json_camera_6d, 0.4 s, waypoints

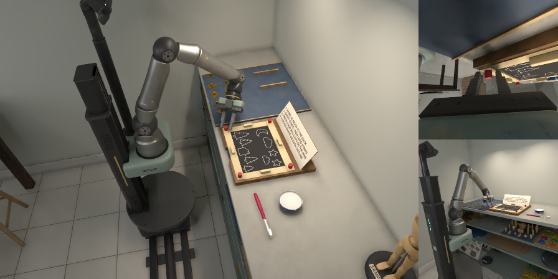R 78 -61 1415, -21 98 0, 93 20 -30, 31. Base. Camera 1010, -8 -70 -71
{"arm": {"position": [0.078, -0.061, 1.415], "rotation": [0.297, 0.062, 0.953, 0.931, 0.203, -0.304], "gripper": 0.031}, "base": [0.000, 0.000, 0.000]}

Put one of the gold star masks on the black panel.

{"arm": {"position": [0.073, -0.086, 1.413], "rotation": [0.401, 0.007, 0.916, 0.888, 0.241, -0.391], "gripper": 0.032}, "base": [0.000, 0.000, 0.000]}
